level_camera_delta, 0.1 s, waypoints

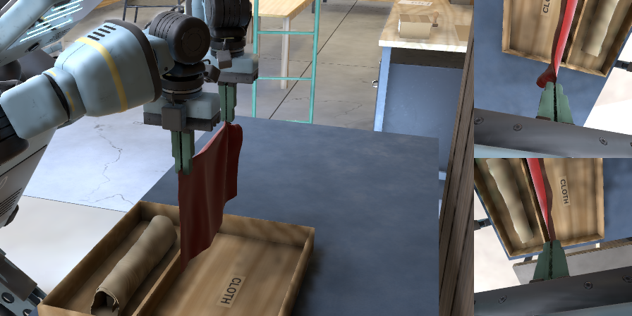R -81 410 901, 1 100 1, 96 0 -28, 2. L -14 408 1139, 1 100 0, -96 1 28, 1. Base. Camera 1497, 0 40 92, 100 -1 0

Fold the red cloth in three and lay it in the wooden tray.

R500500501500500500498 L500500501500502501501 B500470501
